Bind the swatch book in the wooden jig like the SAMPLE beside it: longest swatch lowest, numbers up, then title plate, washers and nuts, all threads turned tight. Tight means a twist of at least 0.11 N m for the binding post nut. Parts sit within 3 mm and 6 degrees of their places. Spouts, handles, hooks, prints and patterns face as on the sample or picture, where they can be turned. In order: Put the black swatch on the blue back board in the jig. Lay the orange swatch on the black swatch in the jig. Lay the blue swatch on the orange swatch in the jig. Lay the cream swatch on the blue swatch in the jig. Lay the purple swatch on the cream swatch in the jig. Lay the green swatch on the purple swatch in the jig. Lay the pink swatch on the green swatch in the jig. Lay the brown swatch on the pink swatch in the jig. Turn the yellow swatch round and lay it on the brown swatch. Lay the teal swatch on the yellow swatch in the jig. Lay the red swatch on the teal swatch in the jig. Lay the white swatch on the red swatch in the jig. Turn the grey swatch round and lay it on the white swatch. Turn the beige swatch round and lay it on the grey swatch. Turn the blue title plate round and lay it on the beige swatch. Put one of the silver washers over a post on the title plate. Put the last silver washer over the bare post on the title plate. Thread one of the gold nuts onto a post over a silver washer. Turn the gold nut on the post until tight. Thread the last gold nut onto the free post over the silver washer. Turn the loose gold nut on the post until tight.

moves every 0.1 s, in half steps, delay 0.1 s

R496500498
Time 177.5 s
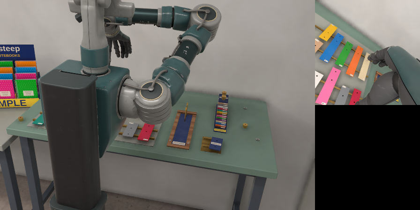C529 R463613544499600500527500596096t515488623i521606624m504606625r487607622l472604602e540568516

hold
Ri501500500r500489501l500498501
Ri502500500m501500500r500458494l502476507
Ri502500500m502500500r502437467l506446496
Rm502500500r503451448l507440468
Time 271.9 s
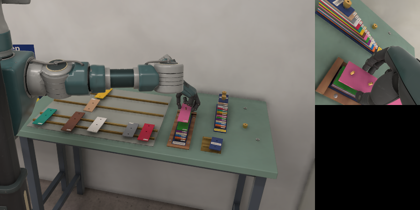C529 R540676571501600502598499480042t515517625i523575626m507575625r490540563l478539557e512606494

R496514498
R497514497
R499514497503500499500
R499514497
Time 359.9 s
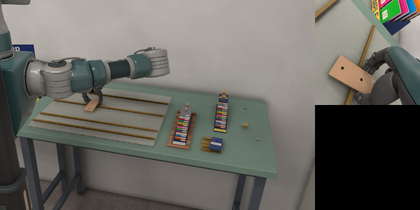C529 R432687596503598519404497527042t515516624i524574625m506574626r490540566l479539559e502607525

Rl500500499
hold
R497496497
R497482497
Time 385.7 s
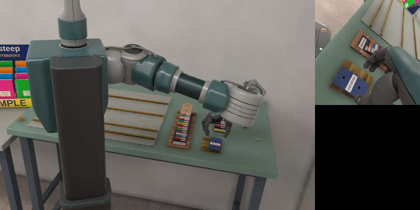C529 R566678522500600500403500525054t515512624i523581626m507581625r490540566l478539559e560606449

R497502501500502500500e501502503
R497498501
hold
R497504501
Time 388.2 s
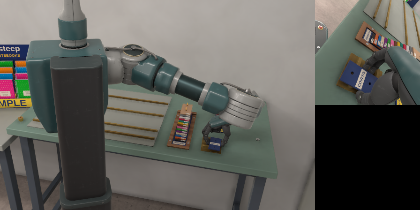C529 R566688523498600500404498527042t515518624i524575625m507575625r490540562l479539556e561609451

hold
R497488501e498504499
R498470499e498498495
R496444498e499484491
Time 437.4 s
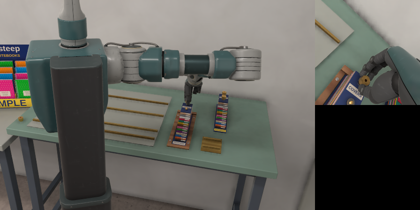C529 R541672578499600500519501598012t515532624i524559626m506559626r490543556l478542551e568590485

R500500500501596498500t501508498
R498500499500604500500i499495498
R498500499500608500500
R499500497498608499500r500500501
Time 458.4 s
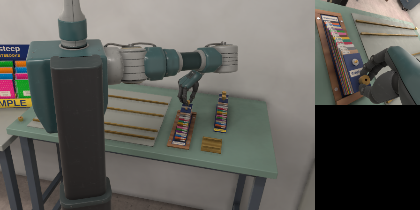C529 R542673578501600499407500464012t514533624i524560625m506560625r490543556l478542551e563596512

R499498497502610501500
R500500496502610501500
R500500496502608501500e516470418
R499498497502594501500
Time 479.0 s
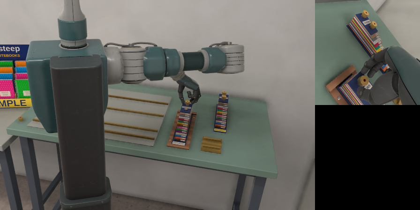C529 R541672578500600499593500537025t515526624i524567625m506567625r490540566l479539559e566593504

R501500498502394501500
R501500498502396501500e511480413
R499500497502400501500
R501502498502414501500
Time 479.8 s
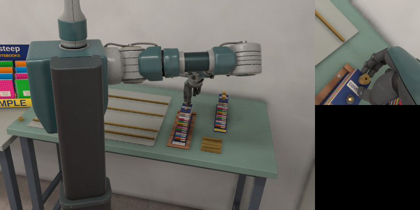C529 R541672577500600500495500600025t515526624i524567625m506567625r490540566l479539559e568585484

hold
hold
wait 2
Rt500502500i500498500m500497500
Rt500508500i500495500m500495500
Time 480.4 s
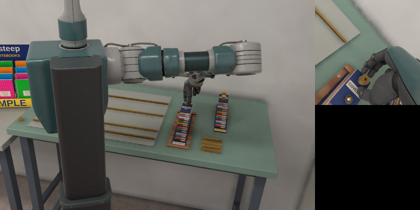C529 R541672577500600500495500600025t515526624i524567625m506567625r490540566l479539559e568585484

Rt500510500m500495500
Rt500504500i500495500m500495500
Rt500498500i499500500m500495500
R498500499t500505498i499497499m500498499
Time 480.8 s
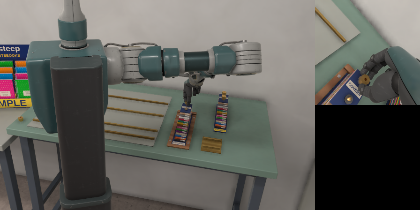C529 R541672578500600500495500600015t515531625i524563626m506561626r490540566l479539559e568585484

Rt501513496i499494498m500496497r500500497l500500497
hold
R499500497500504500500r500500497l501500497
R496500498500522500500r500500497l501501498
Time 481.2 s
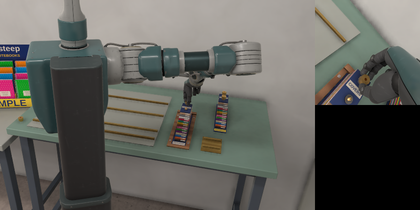C529 R541673578500600500495500600013t515534624i524562625m506561625r490540563l479539557e568585484

R496502498500546500500l501501498
R496504498501570498500r500500497l500500498e502528520
R498502499501586498500t504513496i498493498m500493498l500500498
R498502499500596500500t506514496i498492498m500492497r500501497l500500498
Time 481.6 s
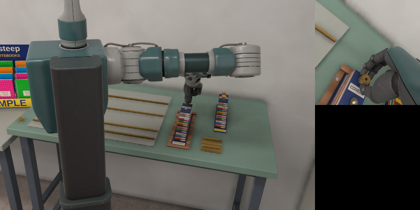C529 R541673577500600500534500594012t512534623i524562625m506561625r490540560l479540554e568589488

R497502501500596500500t506515495i498491497l500501498
R496500500498582499500t508515495r500501498l500501498
R496500500498564499500i498488496m500499500r500501498
R496500500498536499500
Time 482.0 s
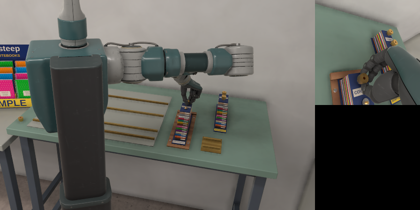C529 R541673578499600500584500555007t511537623i524563626m506555622r490541557l478541552e566593502

R496500498498514499500t510513496m500500501r499501499l500501499
R496500498
R498500499500500500500
Rt511513496i497487496r500501500
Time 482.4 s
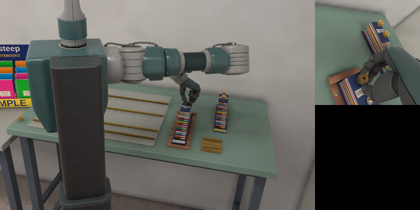C529 R541673578500600500589500545007t511537623i525563626m506556624r490542556l478542551e566593504

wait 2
Rt512513496i497486495
Rt506508498i498492498
Rt500501500i500499500
Rt499500500i500501500m500501500
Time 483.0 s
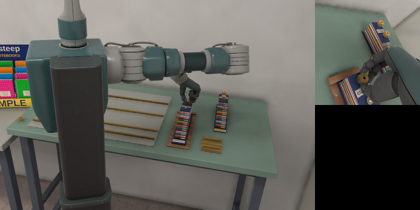C529 R541673578500600500589500546009t512536623i525564626m506556624r490543556l478542551e566593504

Rt500499500i500502500m500502500
Rt500499499m500503500
Rt501498499i500503499m500504500
Rt502491500i499507499m500511500r500499502l500499501
Rt504489501i499505500m500512501r500500504l501498505
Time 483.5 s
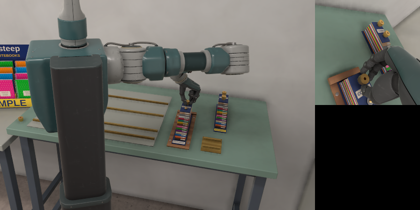C529 R541673578500600500589500546016t511532623i525567625m506560624r490543556l478542551e566593505

Rt504490501m500508501r500499503l500498504
Rt502496501m500503501r500498506l501498504
R499498497500490500500l501498503
R499494497500468500500r500501503l501499503
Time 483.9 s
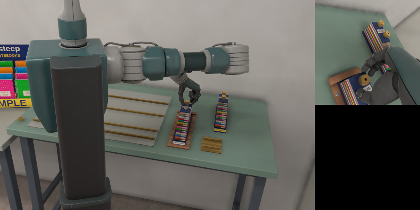C529 R541673578500600500589500546033t515522624i524571626m506570625r490541562l478539556e566593504

R500492496500444500500t500501500r500500502
R498496495500422500500r500500502l500500501e514486428
R499498497502416501500l500500501
R499500497502428501500
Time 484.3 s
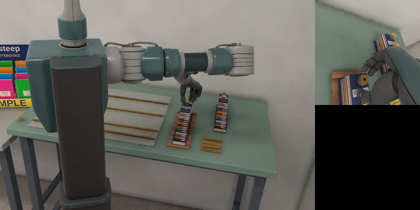C529 R541672578500600499552501585033t515523624i524571626m506570625r490541565l479538558e568590491

R499500497503452499500l500501501
R498498499503478499500
R498498499500494500500
hold
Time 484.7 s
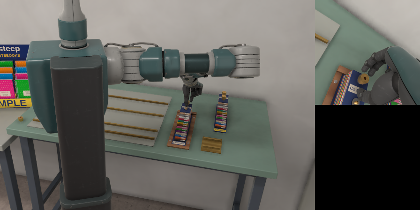C529 R541672578500600500532500595033t515523624i524571626m506570625r490541566l478539559e568588487

R498500499
hold
hold
R498500499
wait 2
R496500498
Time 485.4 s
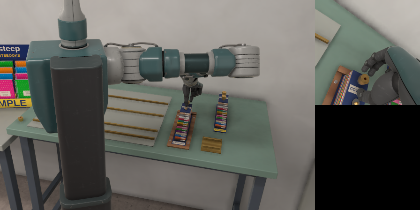C529 R541673578500600500532500595033t515523624i524571626m506570625r490541566l478539559e568588487

R494498499t500502500i499495499m500498500
Rt500508500i499490499m500492500
Rt500511500i500488500m500489500
Ri500496500m500493500
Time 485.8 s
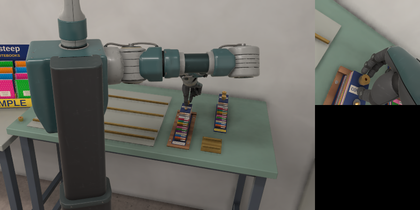C529 R540672578500600500532500595018t515530624i524563626m506563625r490541566l478539559e568588487

Rt500502499i500500499m500501499
Rt501507497i499498498m500499498r500500498l501500498
Rt502513495i499494498m500496497r500500497
Rl501500497
R498498499500504500500t501512496i499492498m500493498r500500497
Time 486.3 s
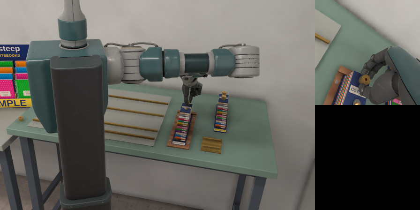C529 R540673578500600500532500595014t515533623i524562625m506562624r490541563l479539558e568588487

R498500499500522500500r500500497l501500498
R498502499500546500500l500500498
R496502498500572500500t501513496i498492498r500500497l500500498
R496502498500586500500
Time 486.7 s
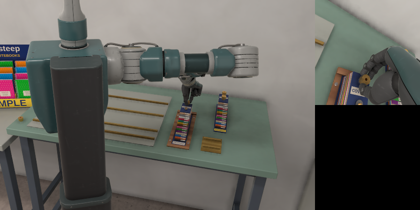C529 R540673578500600500554500584012t514533623i524561625m507561624r490541560l479539555e568590494

R496502498500578500500t504512496i499494498r500501497l500501498
R499500497498562499500
R500500496498534499500t509512497i499496499m499491497l500501498
R498502495498512499500t506513497m499489496r499501499
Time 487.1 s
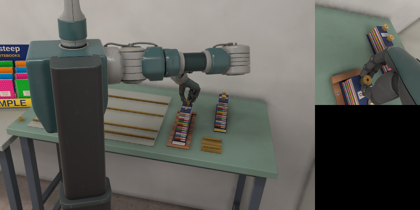C529 R540673579500600500589500546011t513534623i524557624m507564625r490541557l479540552e565594505

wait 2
Rt502510497m499490497r500501499l500501500
Rt501503499i500499500m500497499r500500499
Rt500499500i500501500m500501500r500499500l500499500
Rt500499500i500501500r500499501l500499500
Rt500498500i500502500m500501500
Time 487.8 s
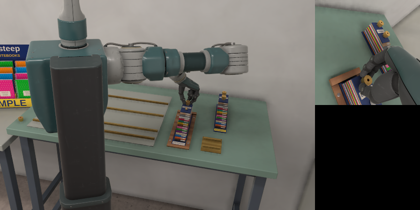C529 R540673579500600500590500544014t515533624i524559625m507566626r490541557l478540551e565594506

Rt500497500i500503500m500502500
R500500496t500496500i500504500m500504500
Ri499503500
Rm500500499
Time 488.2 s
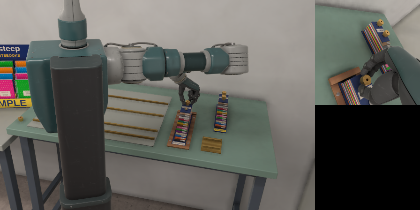C529 R540673578500600500590500544022t515529624i524563625m507569626r490541557l478540551e565594505

Rt500498500i500503500r500500502l501499503
R498498499500496500500m500499500
R499496497500478500500t500498501i500503501r500499506
R499492497500454500500t500498501r500500504l501500505
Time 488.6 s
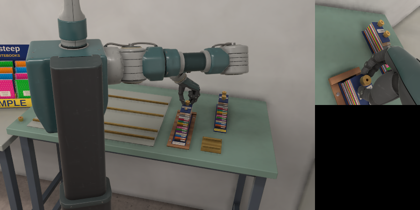C529 R540673578500600499587500550025t515527624i524566625m507568625r490541560l478539554e566593504

R500494496502428501500r500500502e515488430
R500496496502414501500r500500502
R499498497502420501500r500500502l500500502
R498500499500438500500r500500502
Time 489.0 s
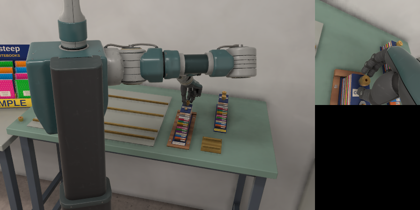C529 R540672578500600500546500589027t514526625i523567626m507568625r490541564l479539559e568590490

R498500499502466501500r500500502e502498475
R498498499
hold
hold
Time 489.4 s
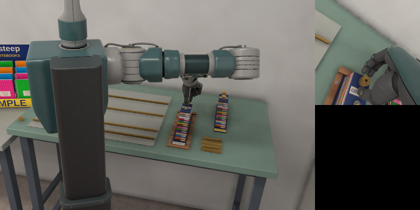C529 R540672578500600500532500595027t514526625i523567626m507568625r490541566l479539560e568589487

R502500496
Rt501504500i500496500m500497500
R500500496t501506500i500494500m500492500
Ri500494500m500490500
R499498497t500505500i500494500m500495500
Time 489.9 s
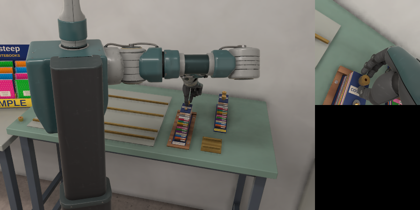C529 R541673578499600500533500595018t515530625i523563626m507563626r490541566l479539560e568589486

Rt500500499i500498499m499499499
Rt500507498i500496498m499497498r500500499l500500499
Rt501513496i499493497m499494497r500500497l501500497
hold
R496498498498504499500r500500497l501501497
